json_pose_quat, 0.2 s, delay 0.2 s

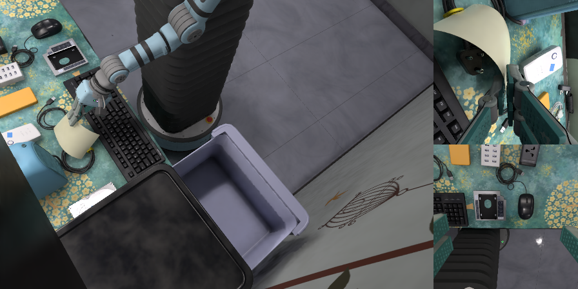R 552 -212 366, 0 0 -100, 0 -100 0, 120. L 551 152 98, 68 -7 -73, 70 -24 67, 1. Camera 559 669 982, -35 -21 -91, -79 58 18
{"right": {"position": [0.552, -0.212, 0.366], "rotation": [0.000, -1.000, 0.000, 0.001], "gripper": 0.120}, "left": {"position": [0.551, 0.152, 0.098], "rotation": [0.250, 0.740, 0.564, 0.268], "gripper": 0.001}}

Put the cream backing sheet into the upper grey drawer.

{"right": {"position": [0.552, -0.212, 0.367], "rotation": [0.000, -1.000, 0.000, 0.000]}, "left": {"position": [0.539, 0.191, 0.159], "rotation": [0.248, 0.728, 0.574, 0.281], "gripper": 0.000}}
